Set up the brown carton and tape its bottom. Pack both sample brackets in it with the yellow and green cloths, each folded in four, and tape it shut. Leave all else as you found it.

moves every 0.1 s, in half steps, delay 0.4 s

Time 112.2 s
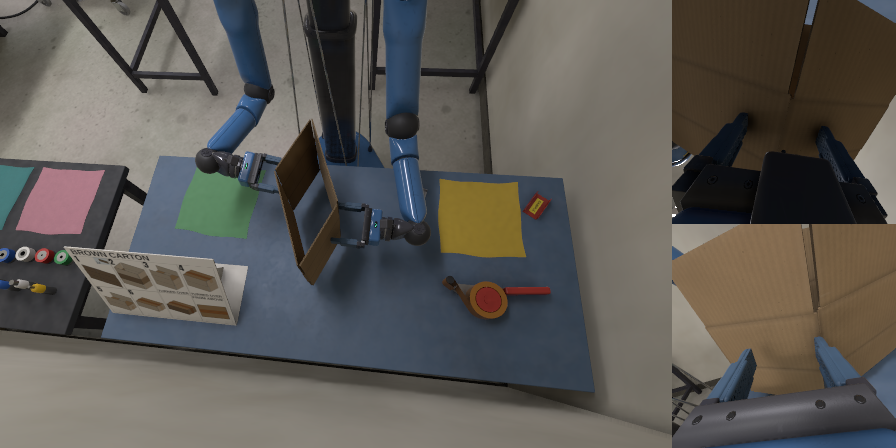C569 R450715366597518483481508402078e422716450 L484717330401498514486502401094e536703400

B500504496
B500506496
B499507495
B499508494
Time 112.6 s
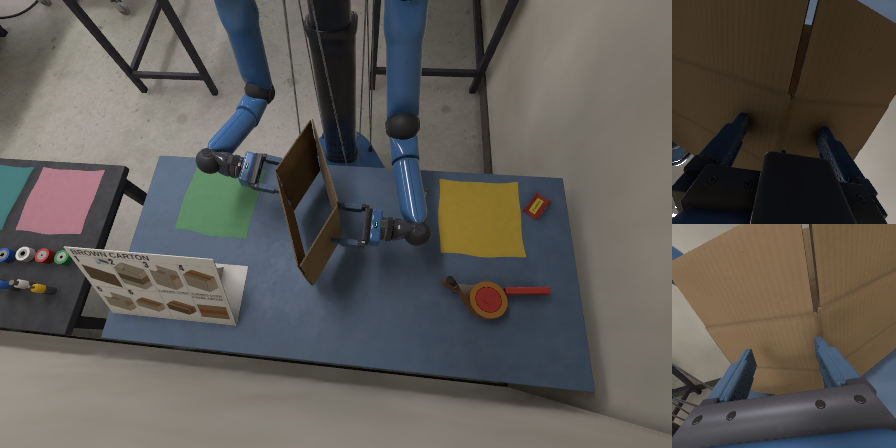C569 R450715366597518482481508402078e422716450 L484717330401498514486502401094e536703400

B499509493
B500509492
B500509492
B499510492
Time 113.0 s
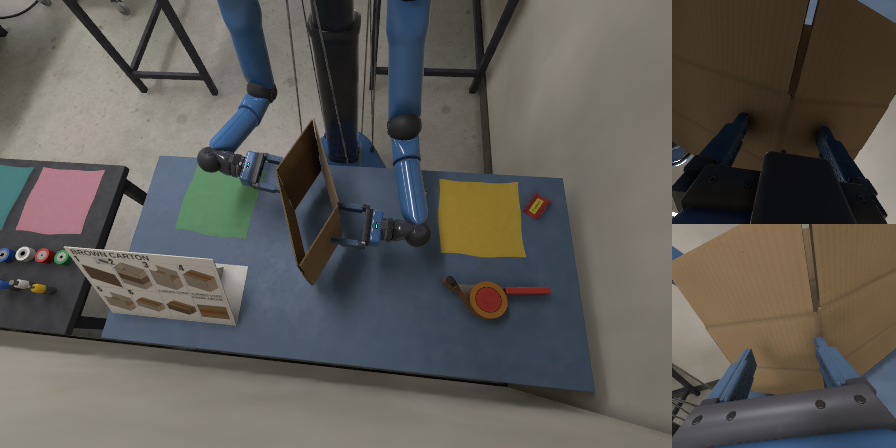C569 R451715366597518481480508402078e424716451 L485717330401498515485502401094e538703399

B499510492
B499510492
B500509493
B500509493
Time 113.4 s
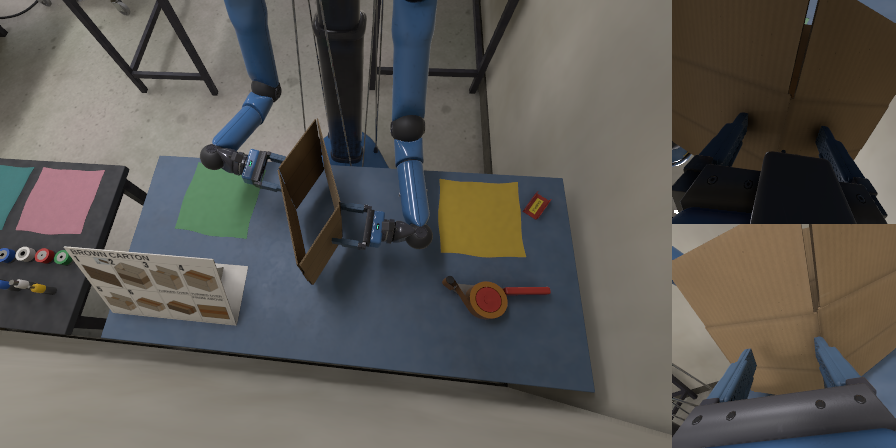C569 R453715367596518479477508403078e428716452 L486717330402498518482502402094e540703398

B500508494
B499507494
B499506495
B500504496
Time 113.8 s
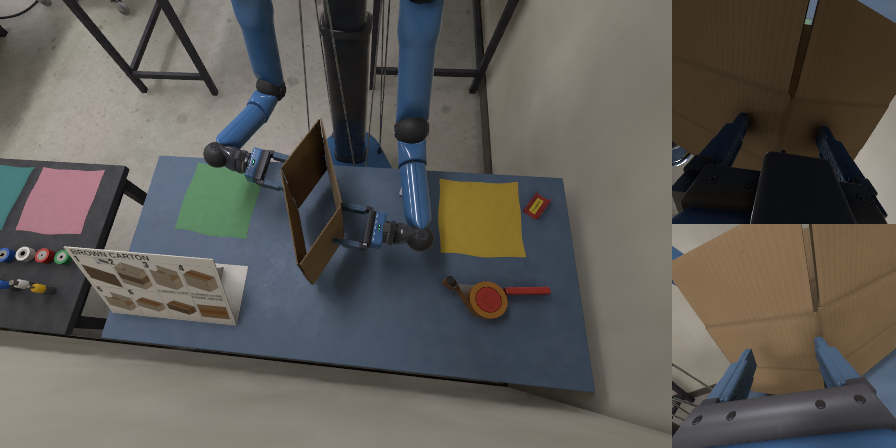C569 R455715367595518476475508404078e432716453 L487717329402498520480502402094e543703396

B500503498
hold
hold
B500501499
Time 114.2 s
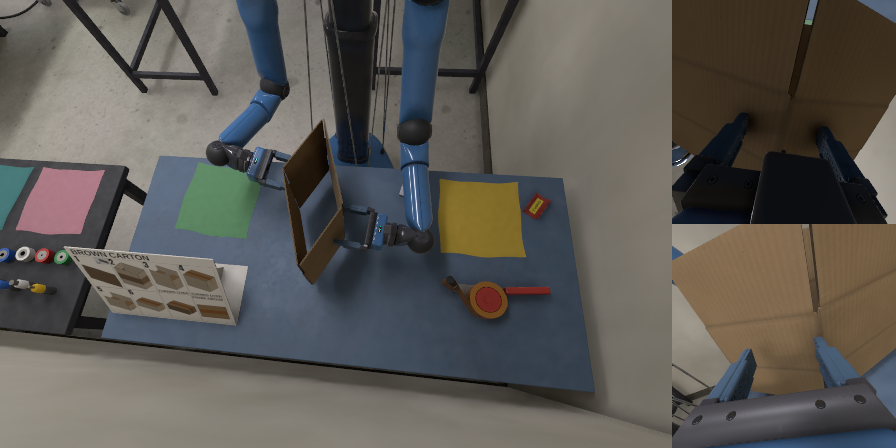C569 R456715367595518475473508404078e435716454 L487717329403498522478502403094e544703395

B500503497
B500505496
B499506496
B499507495
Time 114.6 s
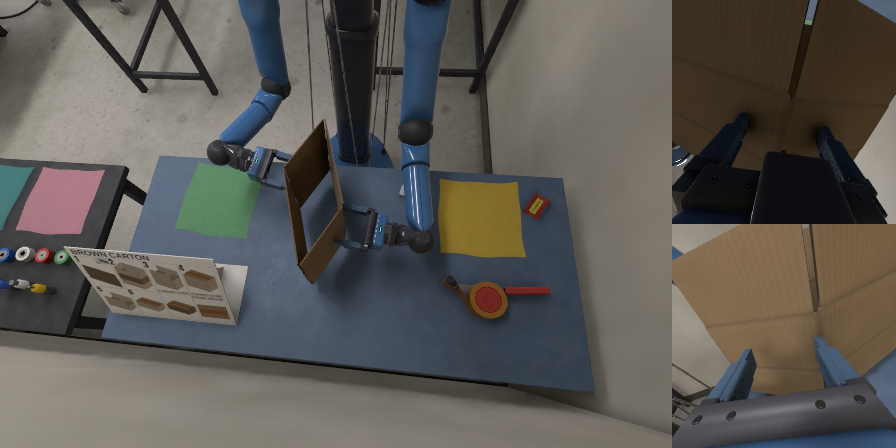C569 R457715368595518474473508404078e436716454 L488717329403498522477502403094e545703395

B500507494
B500508493
B499509493
B499510492
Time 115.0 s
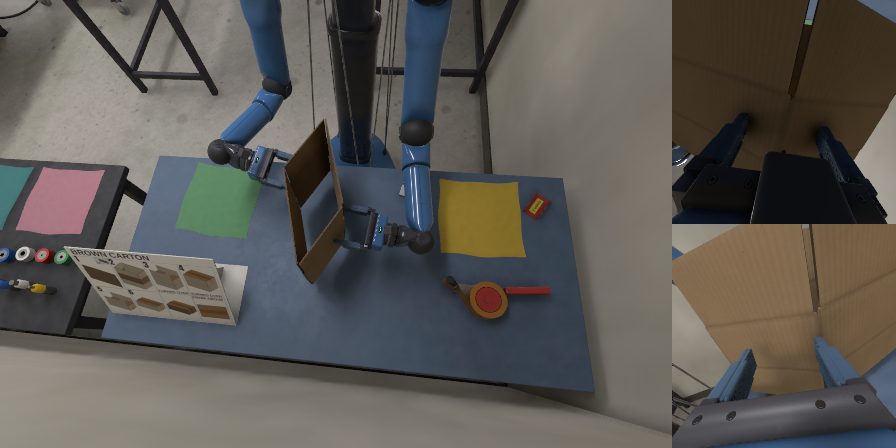C569 R457715368595518473472508404078e437716454 L488717329403498524476502403094e546703394

B500510492
B500510492
B499510493
B499509493
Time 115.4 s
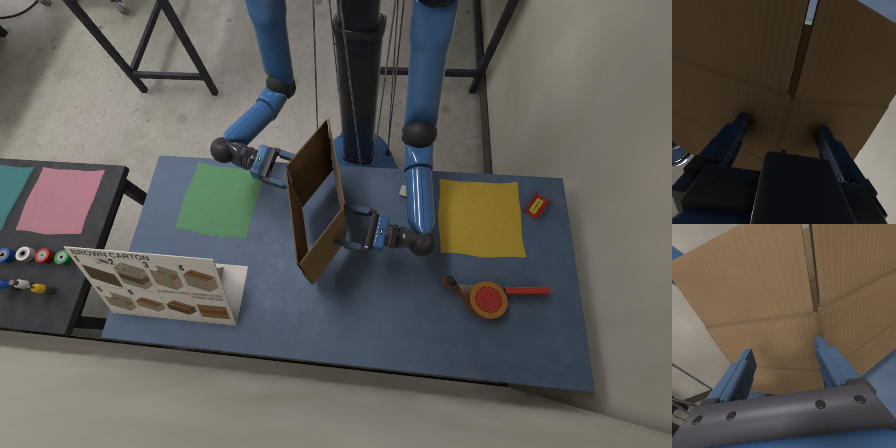C569 R458715368594518472470508405078e441716455 L488717329403498525475502403094e548703392

B499509493
B500508493
B500507494
B500506495
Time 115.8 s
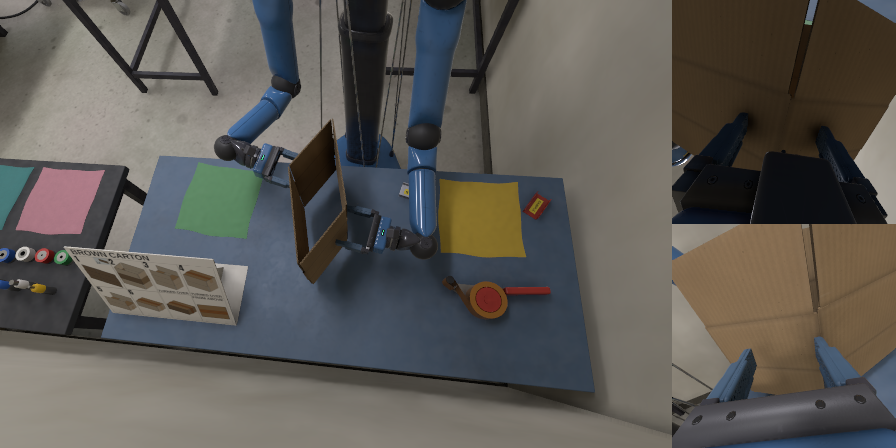C569 R461715368593518469468508406078e445716456 L489717328404498528472502404094e551703391

B499505496
B499503497
B500502498
hold
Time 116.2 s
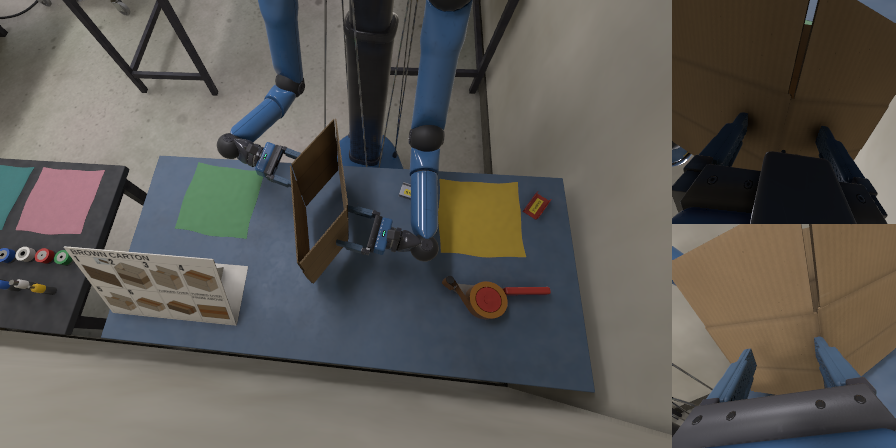C569 R462715369593518467466508406078e448716456 L490717328405498530470502405094e552703389

B500501500
B500502499
B500504497
B500505496
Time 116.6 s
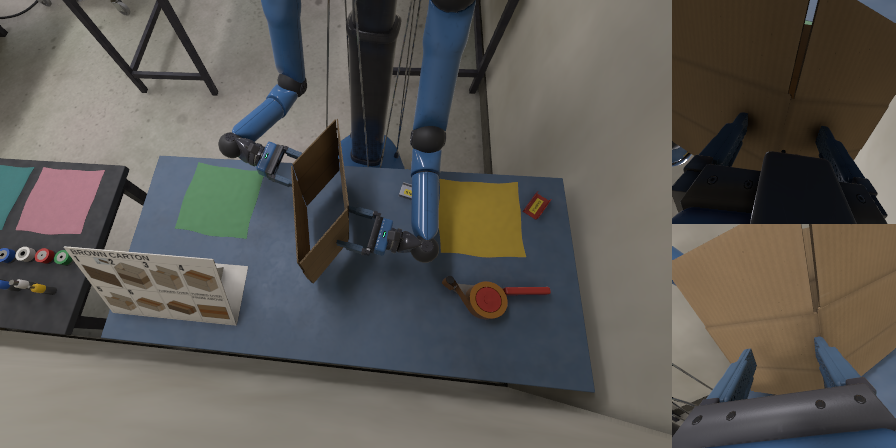C569 R463715369592518466464508407078e449716457 L491717328405498531469502405094e553703388

B499506495
B499507494
B499508493
B500509493
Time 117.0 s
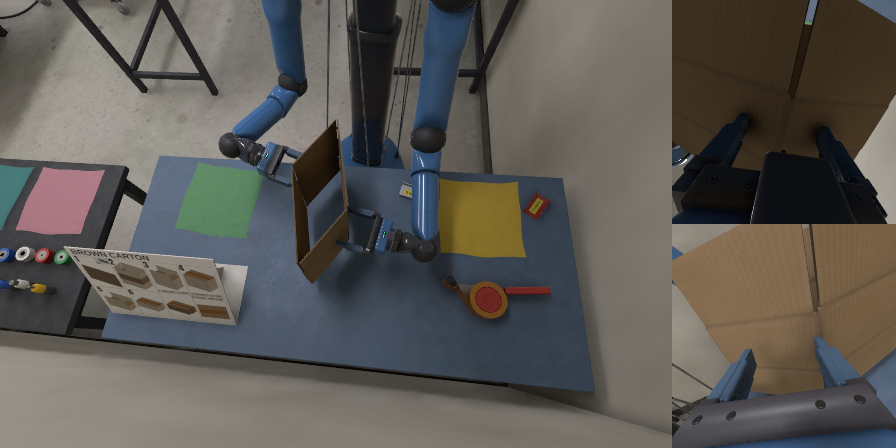C569 R463715369592518466464508407078e450716457 L490717328405498531469502405094e554703388

B500510493
B499510492
B499510492
B499510492
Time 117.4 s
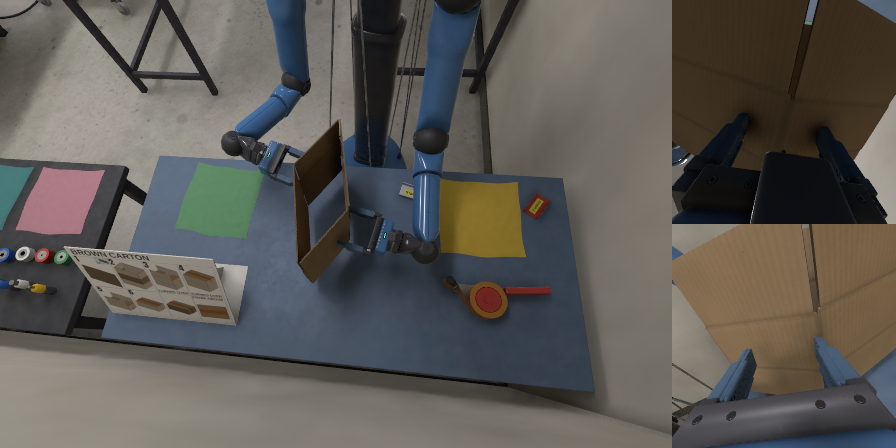C569 R465715369592518464462508408078e453716457 L491717328406498533467502406094e555703387

B500510492
B500509492
B499508493
B499508494
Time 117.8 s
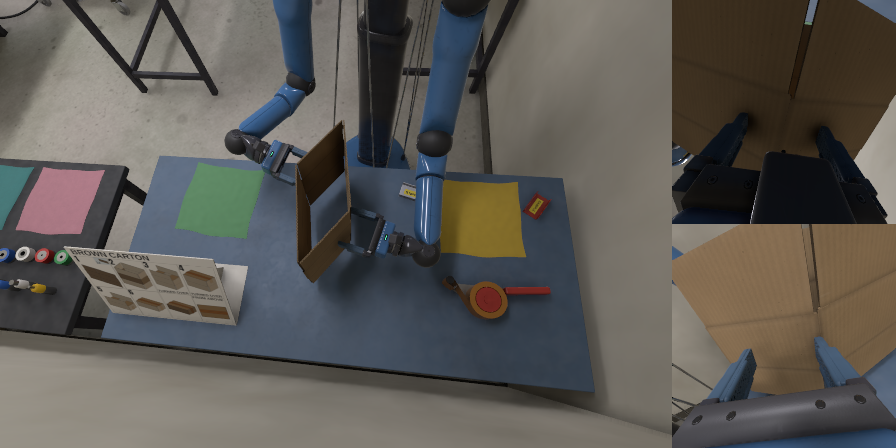C569 R467715369591518462460508409078e457716458 L492717327406498535465502406094e558703385

B500507495
B500506495
B499505496
B500504497
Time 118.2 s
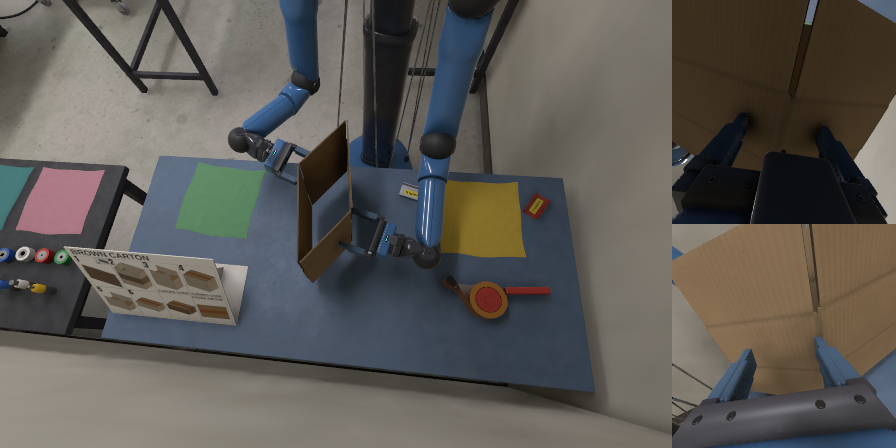C569 R468715370590518460458508410078e461716458 L493717327407498537463502407094e560703383

hold
hold
B499501499
B499503498
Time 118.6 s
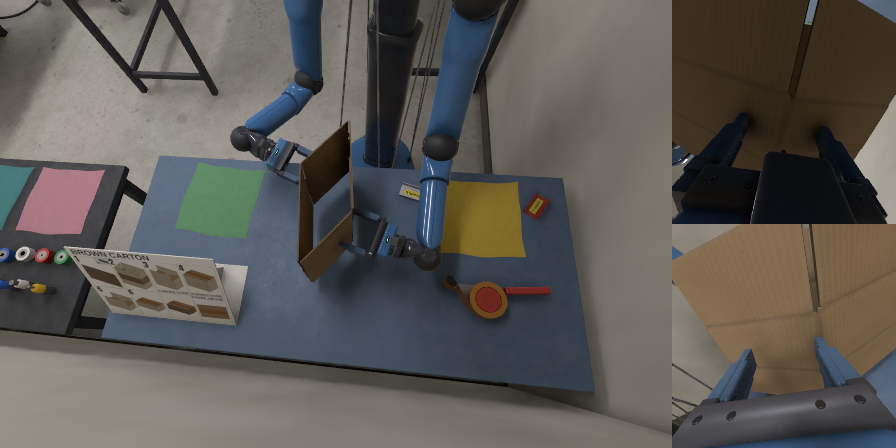C569 R470715370589518459457508410078e464716458 L494717326408498539461502408094e561703381

B500505496
B500506495
B499507494
B499508494
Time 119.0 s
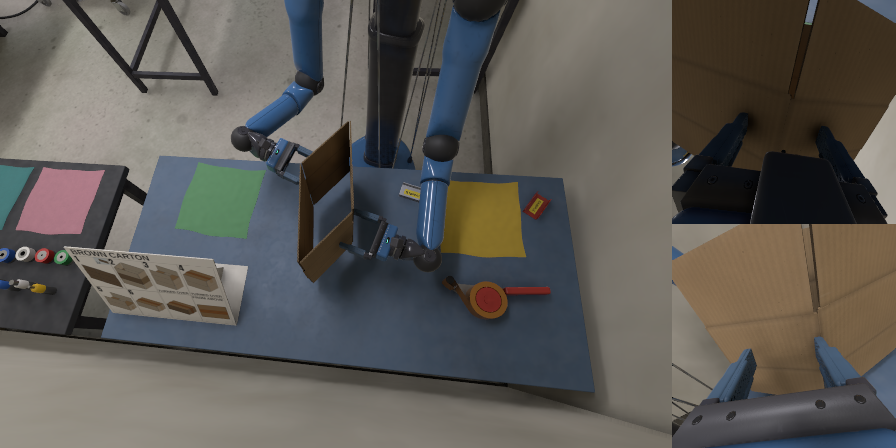C569 R470715370589518458456508410078e464716458 L494717326408498539461502408094e562703381

B500509493
B500510492
B499510492
B499510493
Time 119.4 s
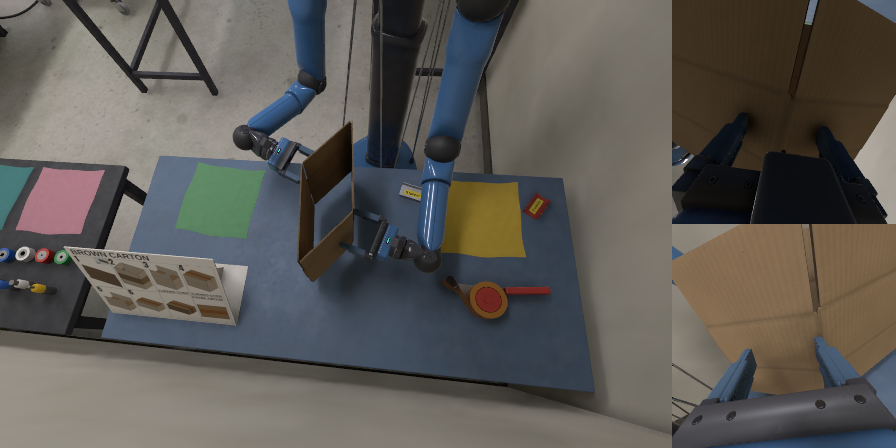C569 R471715370588518457455508411078e467716458 L494717326409498540460502409094e563703380

B499509493
B500508493
B500506494
B500505496
